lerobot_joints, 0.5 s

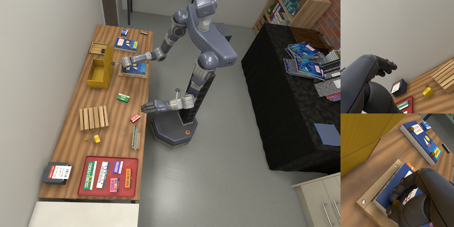R joints 23 25 -36 72 -21 -104 104, 471 -317 52, 0 0 -100, -14 -99 0, 10, tips 20 35 123, 23 58 124, 6 63 124, -10 43 56, -22 42 51. L joints 29 9 17 127 54 -85 -39, 439 299 329, 56 -14 -82, -79 20 -57, 96, tips 15 12 123, 21 -106 124, 4 -106 125, -13 -107 122, -28 -104 102. Torso joints 666. Base. Camera 673 878 1322, -29 -45 -85, -93 34 14
{"right_j1.pos": 23.1, "right_j2.pos": 25.0, "right_j3.pos": -36.3, "right_j4.pos": 72.0, "right_j5.pos": -21.3, "right_j6.pos": -103.6, "right_j7.pos": 104.2, "right_grip.pos": 11, "right_thumb_x.pos": 20.0, "right_thumb_y.pos": 35.0, "right_thumb_z.pos": 123.3, "right_index_x.pos": 23.1, "right_index_y.pos": 58.1, "right_index_z.pos": 123.8, "right_middle_x.pos": 6.0, "right_middle_y.pos": 62.7, "right_middle_z.pos": 124.2, "right_ring_x.pos": -10.3, "right_ring_y.pos": 42.6, "right_ring_z.pos": 55.9, "right_little_x.pos": -21.9, "right_little_y.pos": 41.5, "right_little_z.pos": 50.7, "left_j1.pos": 29.1, "left_j2.pos": 8.6, "left_j3.pos": 16.8, "left_j4.pos": 127.4, "left_j5.pos": 54.2, "left_j6.pos": -84.7, "left_j7.pos": -38.6, "left_grip.pos": 100, "left_thumb_x.pos": 15.0, "left_thumb_y.pos": 12.0, "left_thumb_z.pos": 123.1, "left_index_x.pos": 21.1, "left_index_y.pos": -105.7, "left_index_z.pos": 124.2, "left_middle_x.pos": 4.0, "left_middle_y.pos": -106.2, "left_middle_z.pos": 125.3, "left_ring_x.pos": -12.5, "left_ring_y.pos": -106.9, "left_ring_z.pos": 121.5, "left_little_x.pos": -28.1, "left_little_y.pos": -104.4, "left_little_z.pos": 102.2, "t1.pos": 665.9, "forward.pos": 0.0, "left.pos": 0.0, "turn_left.pos": 0.0}

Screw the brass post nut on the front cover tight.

{"right_j1.pos": 23.1, "right_j2.pos": 24.8, "right_j3.pos": -36.3, "right_j4.pos": 71.9, "right_j5.pos": -21.1, "right_j6.pos": -103.7, "right_j7.pos": 104.3, "right_grip.pos": 20, "right_thumb_x.pos": 20.0, "right_thumb_y.pos": 30.0, "right_thumb_z.pos": 123.7, "right_index_x.pos": 23.4, "right_index_y.pos": 63.2, "right_index_z.pos": 123.9, "right_middle_x.pos": 6.1, "right_middle_y.pos": 67.6, "right_middle_z.pos": 124.2, "right_ring_x.pos": -10.5, "right_ring_y.pos": 42.9, "right_ring_z.pos": 55.8, "right_little_x.pos": -21.5, "right_little_y.pos": 41.5, "right_little_z.pos": 50.6, "left_j1.pos": 29.1, "left_j2.pos": 8.6, "left_j3.pos": 16.8, "left_j4.pos": 127.3, "left_j5.pos": 54.1, "left_j6.pos": -84.7, "left_j7.pos": -38.6, "left_grip.pos": 100, "left_thumb_x.pos": 15.0, "left_thumb_y.pos": 11.9, "left_thumb_z.pos": 123.1, "left_index_x.pos": 21.1, "left_index_y.pos": -105.6, "left_index_z.pos": 124.2, "left_middle_x.pos": 4.0, "left_middle_y.pos": -106.2, "left_middle_z.pos": 125.3, "left_ring_x.pos": -12.6, "left_ring_y.pos": -106.9, "left_ring_z.pos": 121.5, "left_little_x.pos": -28.2, "left_little_y.pos": -104.3, "left_little_z.pos": 102.2, "t1.pos": 665.8, "forward.pos": -0.1, "left.pos": 0.0, "turn_left.pos": 0.0}
